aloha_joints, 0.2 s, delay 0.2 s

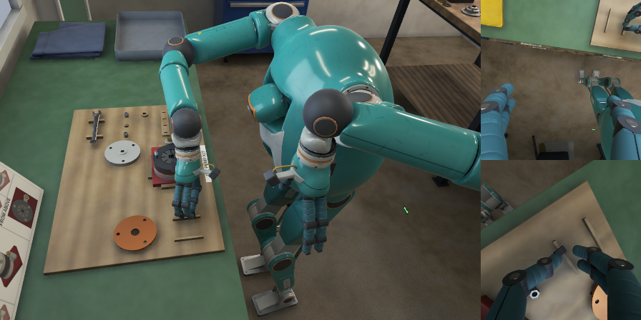R joints 92 17 -74 88 79 -70 35, 397 169 43, 3 32 -95, 58 77 28, 18, tips 0 -7 144, 12 24 147, -12 31 147. L joints 95 128 -61 134 -57 96 -59, 233 399 265, 1 0 -100, 0 -100 0, 126, tips 0 75 145, 12 -74 147, -12 -74 147. Torso joints 471. Base. Camera 498 779 822, -25 -67 -69, -96 28 7
[1.653, 2.240, -1.064, 2.331, -1.002, 1.681, -1.022, 1.00, 0.000, 0.075, 0.145, 0.012, -0.074, 0.147, -0.012, -0.074, 0.147, 1.599, 0.297, -1.298, 1.544, 1.374, -1.214, 0.615, 0.14, 0.000, -0.007, 0.144, 0.012, 0.024, 0.147, -0.012, 0.031, 0.147, 0.471, 0.000, 0.000, 0.000]

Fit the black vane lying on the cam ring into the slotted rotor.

[1.654, 2.240, -1.064, 2.331, -1.002, 1.681, -1.021, 1.00, 0.000, 0.075, 0.145, 0.012, -0.074, 0.147, -0.012, -0.074, 0.147, 1.590, 0.294, -1.304, 1.538, 1.365, -1.206, 0.612, 0.14, 0.000, -0.007, 0.145, 0.012, 0.025, 0.147, -0.012, 0.031, 0.147, 0.471, 0.000, 0.000, 0.000]
